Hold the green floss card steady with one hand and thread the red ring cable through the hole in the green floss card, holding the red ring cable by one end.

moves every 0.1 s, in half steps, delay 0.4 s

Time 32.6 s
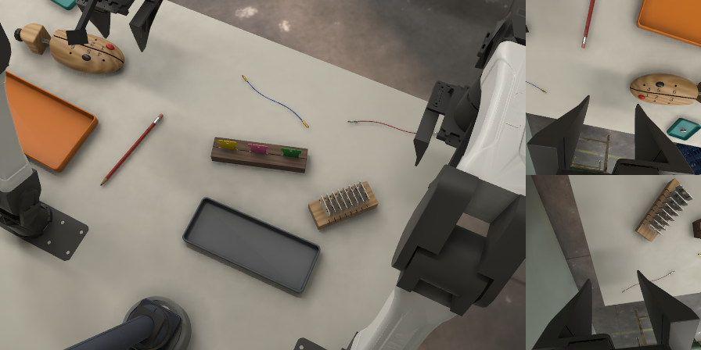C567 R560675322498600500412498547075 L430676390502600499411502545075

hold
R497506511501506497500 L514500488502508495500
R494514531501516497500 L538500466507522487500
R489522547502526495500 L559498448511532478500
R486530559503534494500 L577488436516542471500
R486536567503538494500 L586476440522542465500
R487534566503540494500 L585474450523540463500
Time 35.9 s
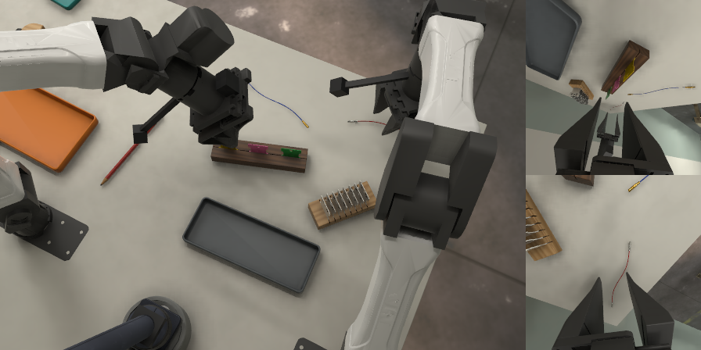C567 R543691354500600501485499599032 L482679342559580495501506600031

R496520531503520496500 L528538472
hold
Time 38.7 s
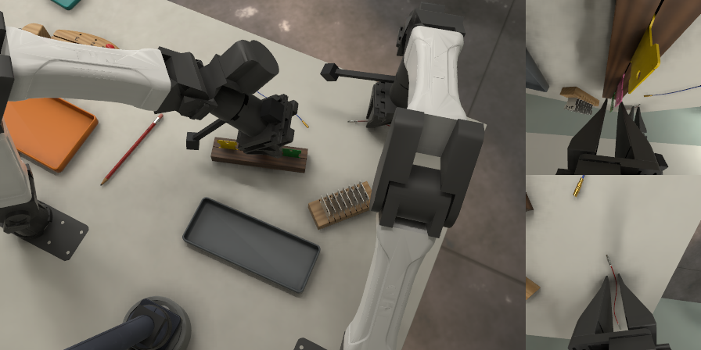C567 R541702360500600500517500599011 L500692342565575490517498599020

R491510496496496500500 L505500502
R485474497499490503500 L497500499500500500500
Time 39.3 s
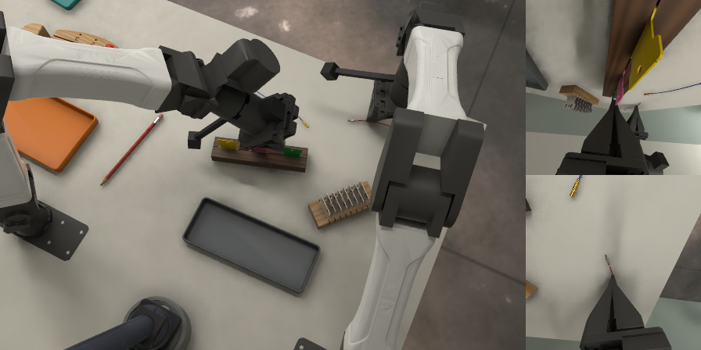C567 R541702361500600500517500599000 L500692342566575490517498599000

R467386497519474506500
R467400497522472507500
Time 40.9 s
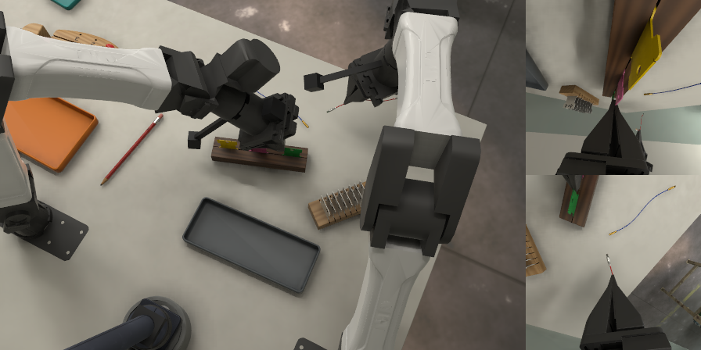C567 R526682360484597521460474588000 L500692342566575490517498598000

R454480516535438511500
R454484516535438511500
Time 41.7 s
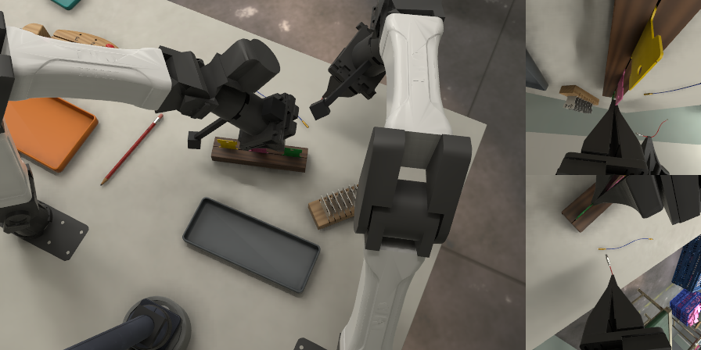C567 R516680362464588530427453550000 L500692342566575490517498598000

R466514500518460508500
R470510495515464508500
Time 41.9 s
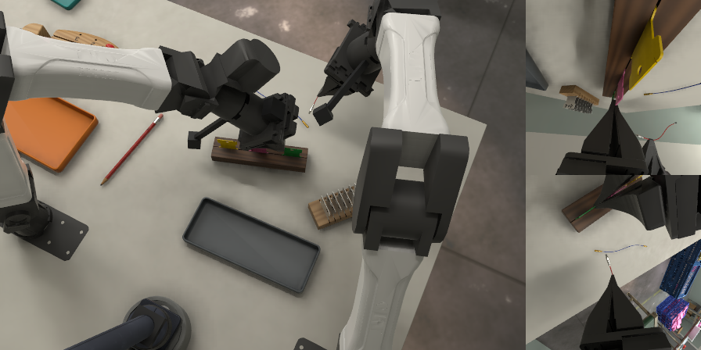C567 R514678363459586531423450539000 L500692342566575490517498598000

R471510488515468508500
R471514484513472507500
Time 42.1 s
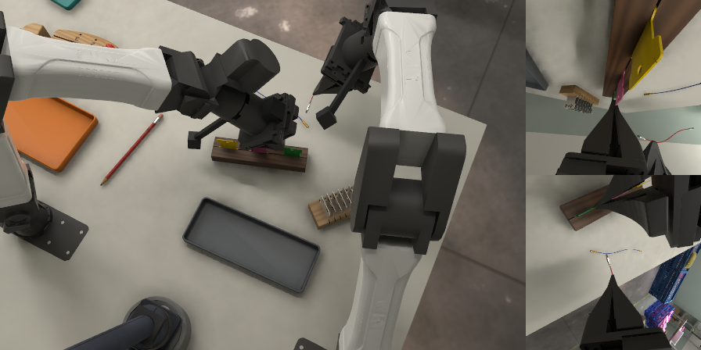C567 R512679363455584531421447530000 L500692342566575490517498598000

R473516478513474507500
R472508477516476505500
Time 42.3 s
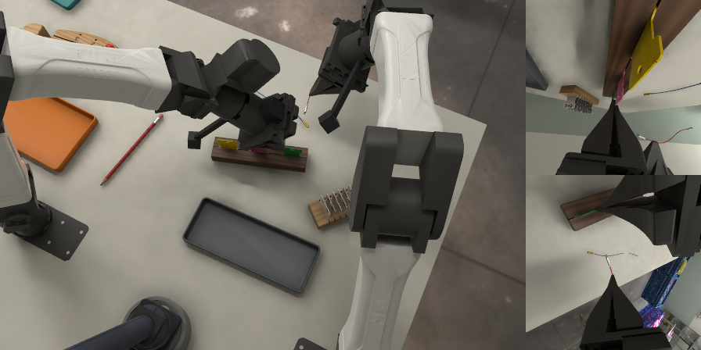C567 R511678363452583530419445522000 L500692342566575490517498598000

R473494483521480505500
R475482486524484503500
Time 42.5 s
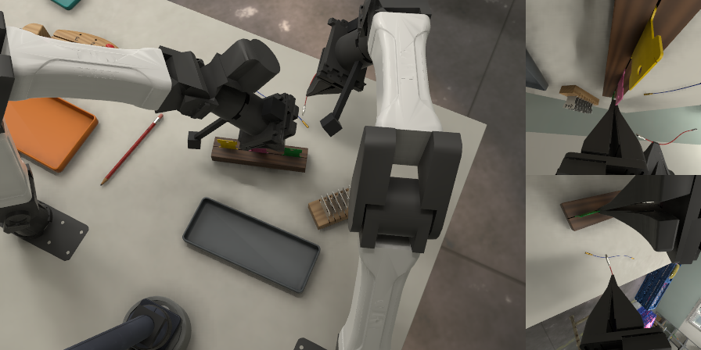C567 R509680362450581529419444516000 L500692342566575490517498598000

R479476491
R483480493
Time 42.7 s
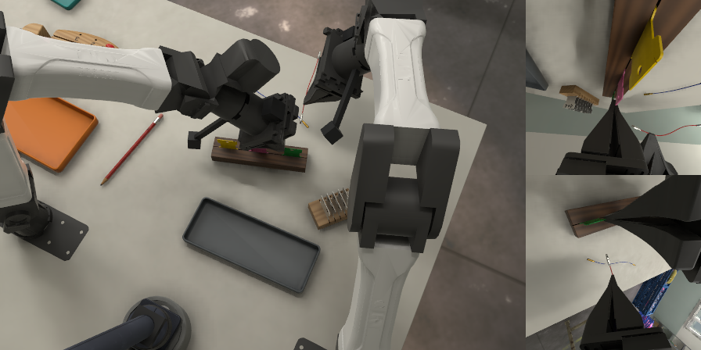C567 R508683359447581525419443513000 L500692342566575490517498598000

R487490493
R489498492
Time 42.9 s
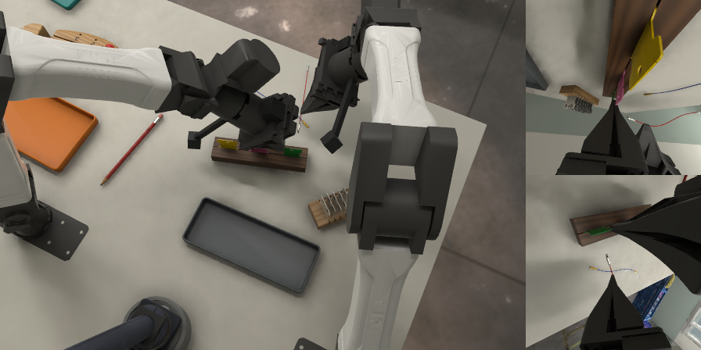C567 R507685357446581524419443510000 L500692342566575490517498598000

R490496494
R491490500
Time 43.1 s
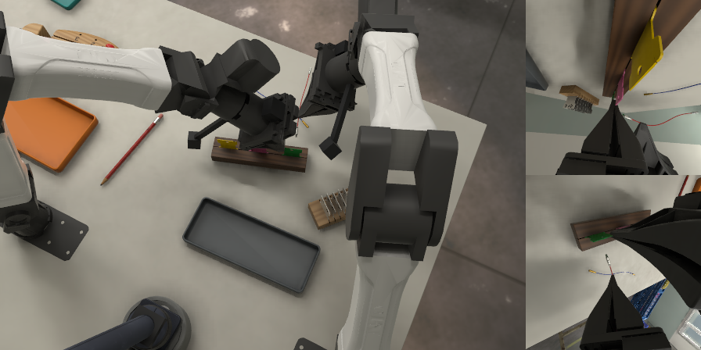C567 R506685355446580526418443507000 L500692342566575490517498598000

hold
hold
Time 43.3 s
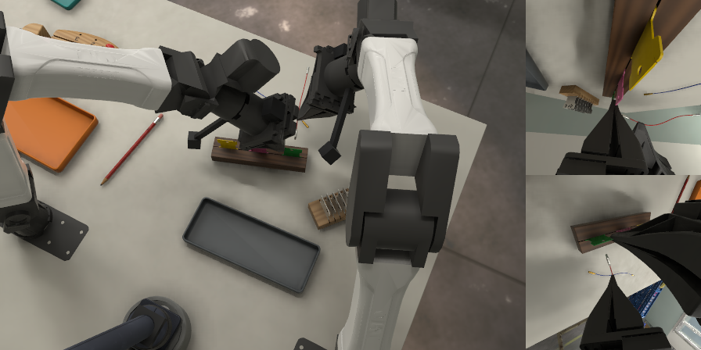C567 R506686354446580526418442506000 L500692342566575490517498598000

hold
R491474505
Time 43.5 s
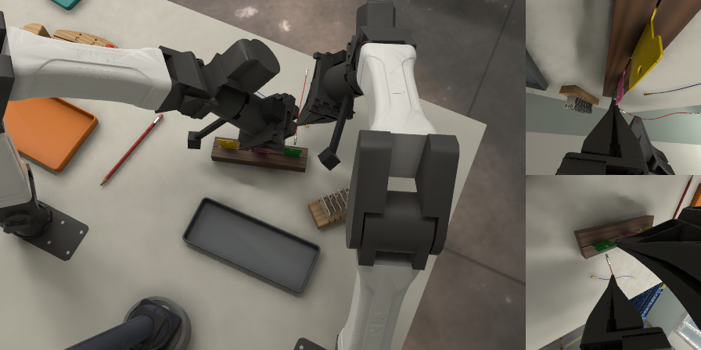C567 R506688353446580526419442507000 L500692342566575490517498598000

hold
hold
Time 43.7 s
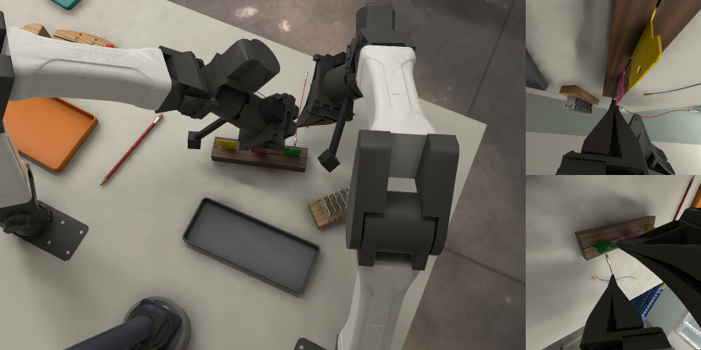C567 R506688353446580526418442506000 L500692342566575490517498598000

hold
hold
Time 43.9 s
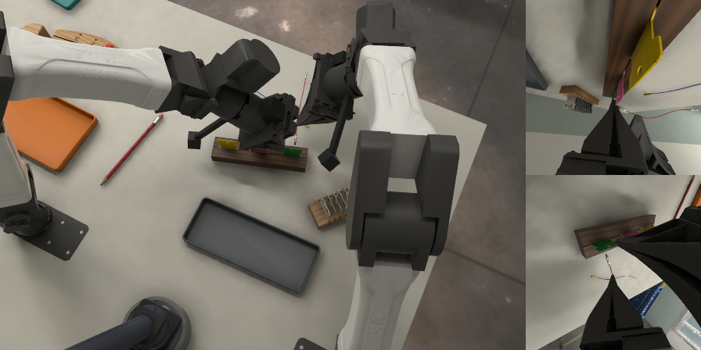C567 R506688354446580527418442506000 L500692342566575490517498598000

hold
hold
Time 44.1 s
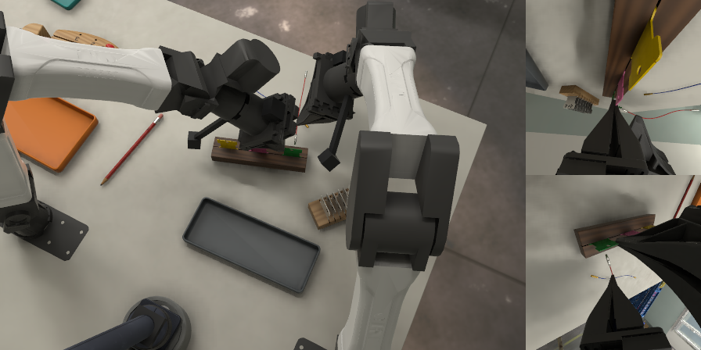C567 R506688354446579527418442506000 L500692342566575490517498598000

hold
hold
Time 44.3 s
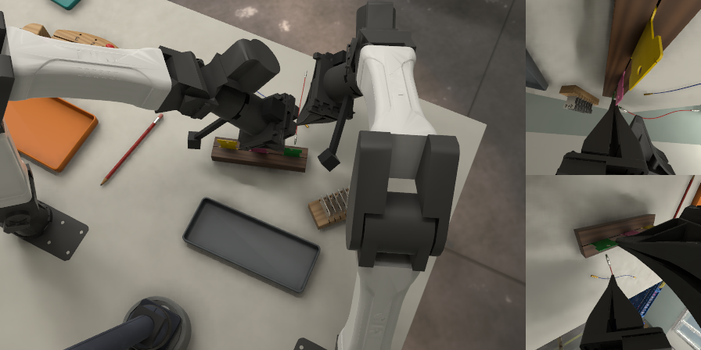C567 R506688354446579527418442506000 L500692342566575490517498598000

hold
hold
hold
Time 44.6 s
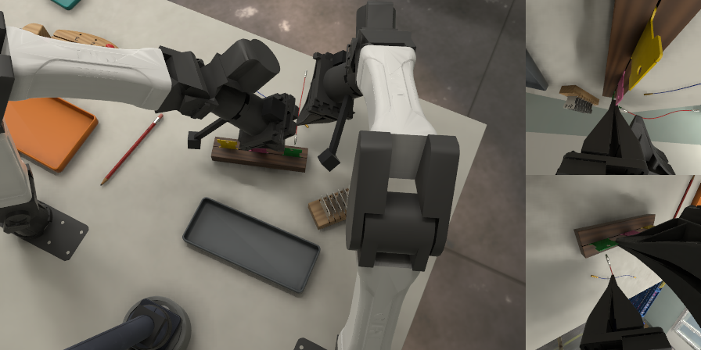C567 R506688354446579527418442506000 L500692342566575490517498598000

hold
hold
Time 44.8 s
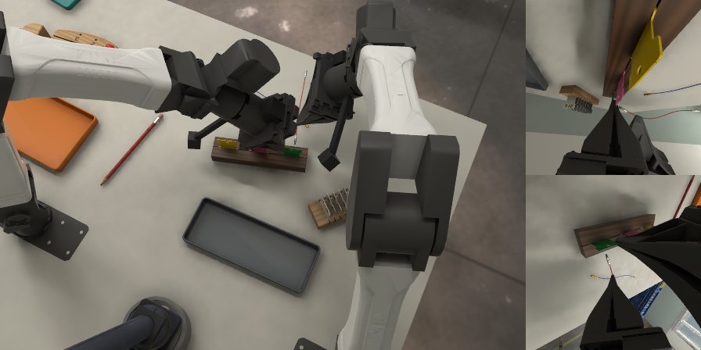C567 R506688354446579527418442506000 L500692342566575490517498598000

hold
hold
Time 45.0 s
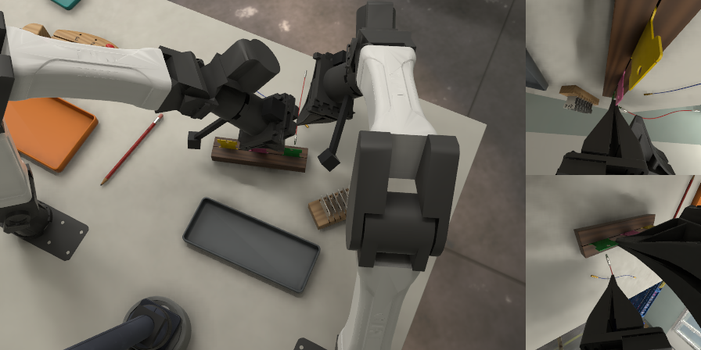C567 R506688354446579527418442506000 L500692342566575490517498598000

hold
hold
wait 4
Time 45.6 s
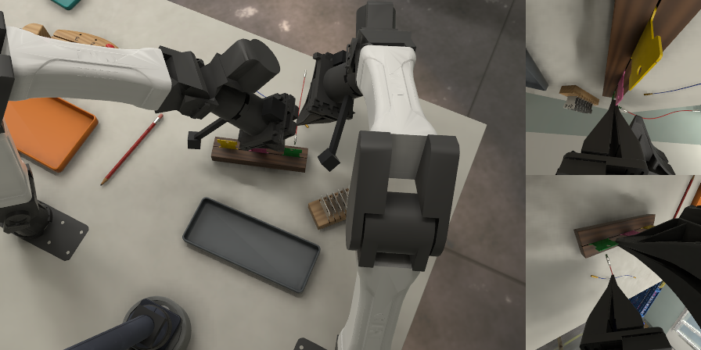C567 R506688354446579527418442505000 L500692342566575490517498598000

hold
hold
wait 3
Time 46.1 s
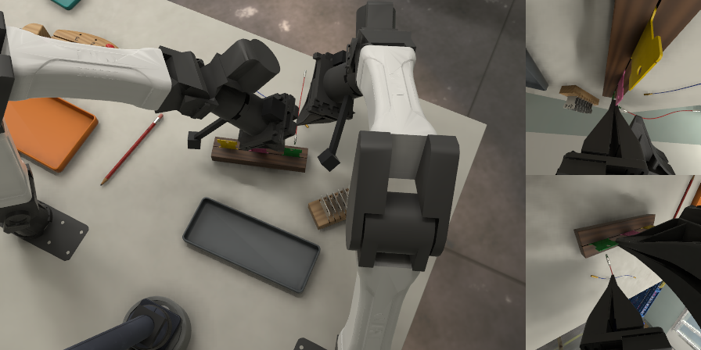C567 R506688354446579527418442505000 L500692342566575490517498598000

hold
hold
hold
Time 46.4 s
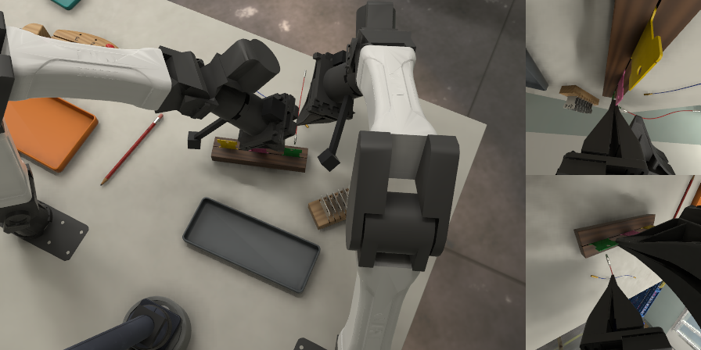C567 R506688354446579527418442505000 L500692342566575490517498598000

hold
hold
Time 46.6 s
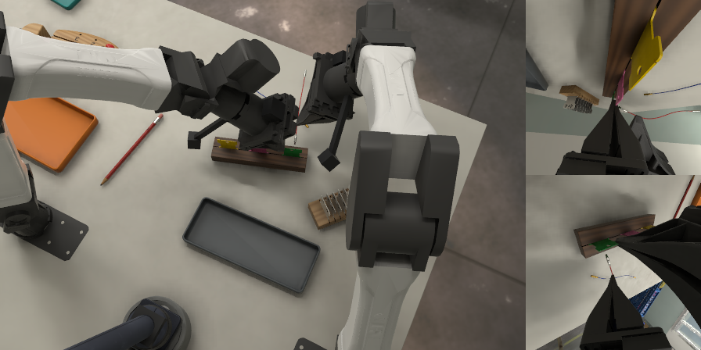C567 R506688354446579527418442505000 L500692342566575490517498598000

hold
hold
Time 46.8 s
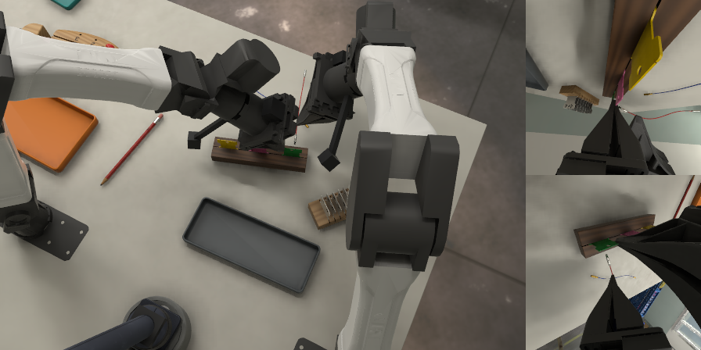C567 R506688354446579527418442505000 L500692342566575490517498598000

hold
hold
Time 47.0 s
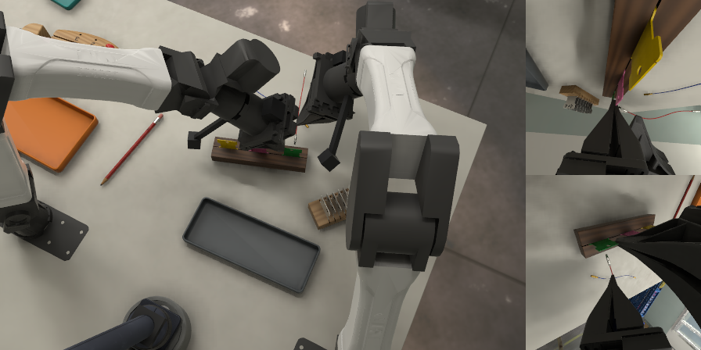C567 R506688354446579527418442505000 L500692342566575490517498598000

hold
R489490501496502505500
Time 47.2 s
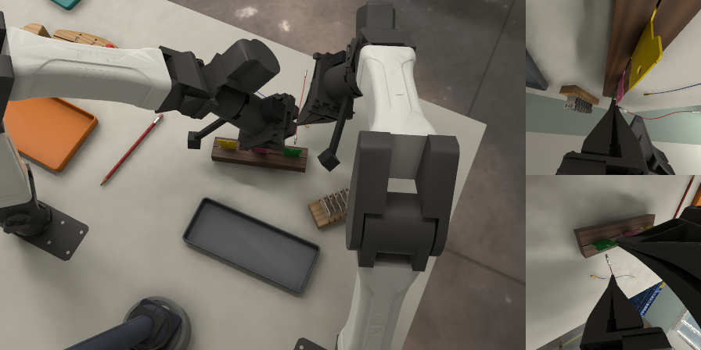C567 R506688354446579527418442505000 L500692342566575490517498598000

R487500500484506508500
R486500499478508510500
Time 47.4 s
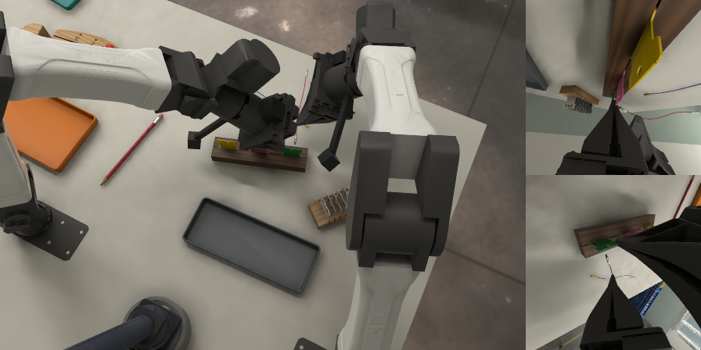C567 R506688354446579527418442505000 L500692342566575490517498598000

R484498500478508510500
R485492497487506509500
R485482490495504507500
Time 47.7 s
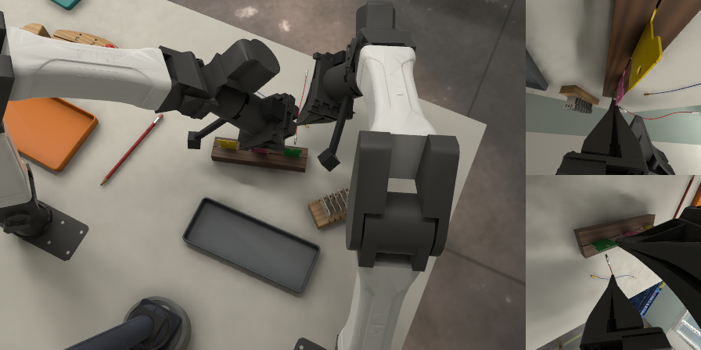C567 R505688354446580527419442506000 L500692342566575490517498598000

R487480489
R487480489
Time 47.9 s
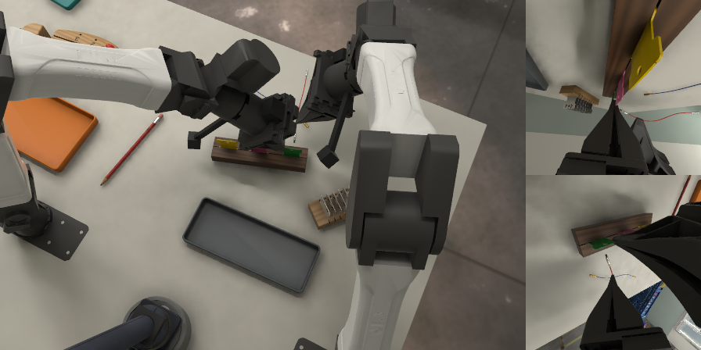C567 R505687355445580526419442509000 L500692342566575490517498598000

R487482489502500504500
hold
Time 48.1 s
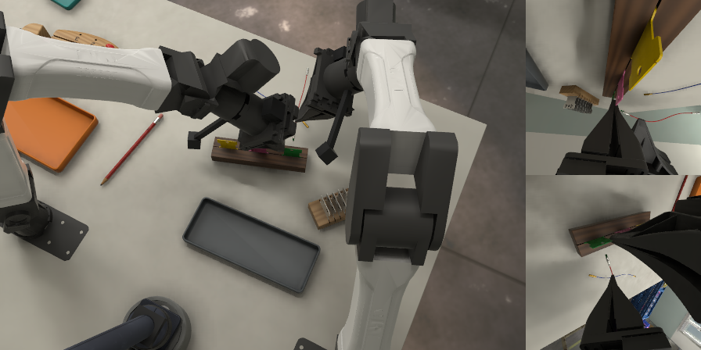C567 R505687354445580525420441511000 L500692342566575490517498598000

hold
hold
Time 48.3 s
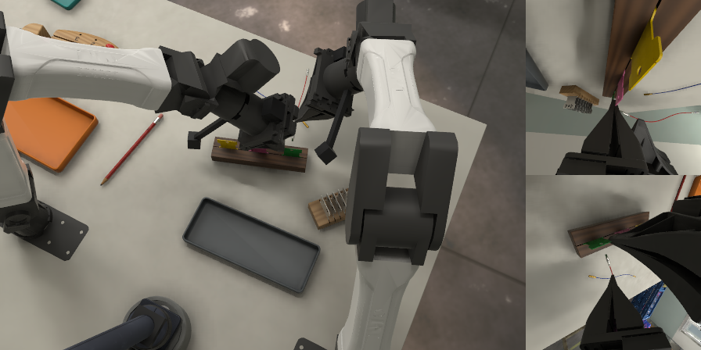C567 R505686354445580525420441512000 L500692342566575490517498598000

hold
hold
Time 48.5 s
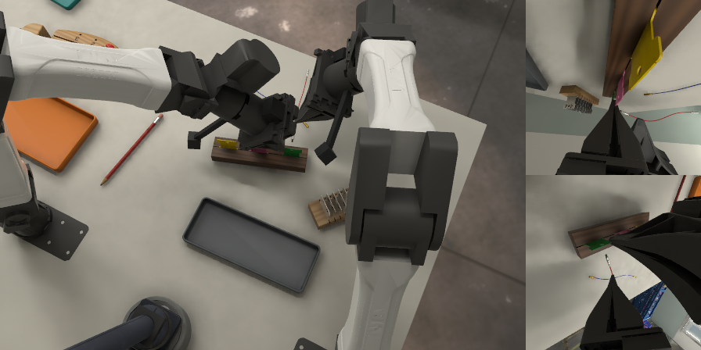C567 R505687354445580524420441513000 L500692342566575490517498598000

hold
hold
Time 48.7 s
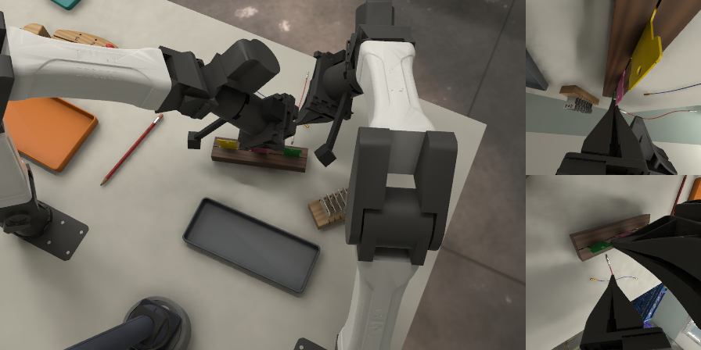C567 R505687353445580524420441513000 L500692342566575490517498598000

R490484490501496502500
R491494482497492499500
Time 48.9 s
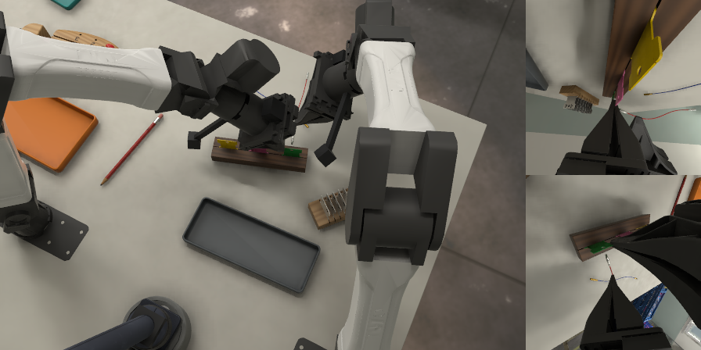C567 R505687353445580524420441513000 L500692342566575490517498598000

R490496478497490499500
R491496475497488499500
R491496480497490499500
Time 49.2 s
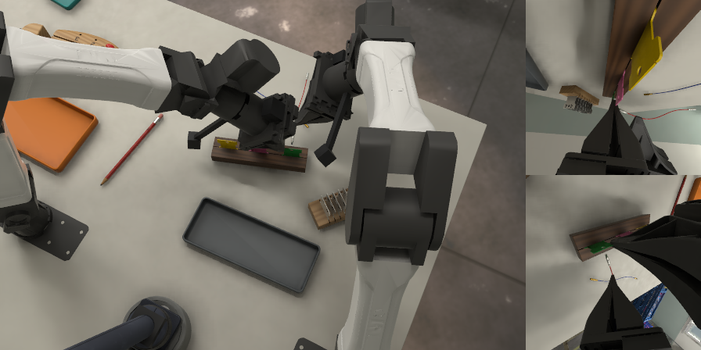C567 R505687353445580524420441513000 L500692342566575490517498598000

hold
hold
R493494488
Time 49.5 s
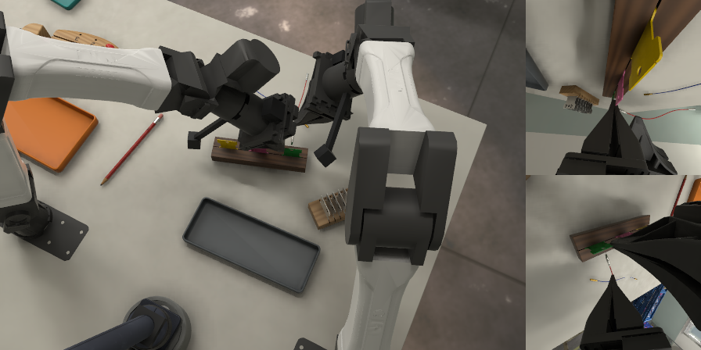C567 R504688353445580523420441512000 L500692342566575490517498598000

hold
hold
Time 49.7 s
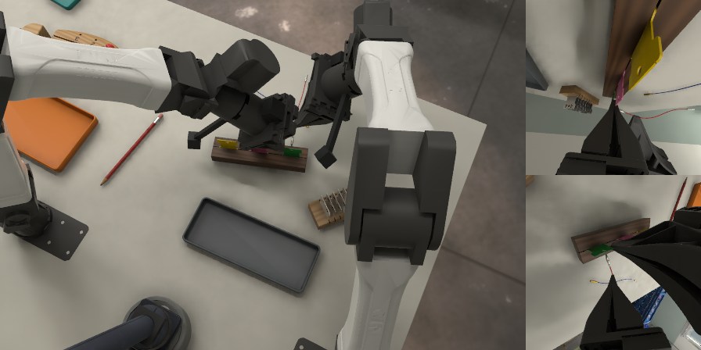C567 R504688352444580522420442511000 L500692342566575490517498598000

hold
hold
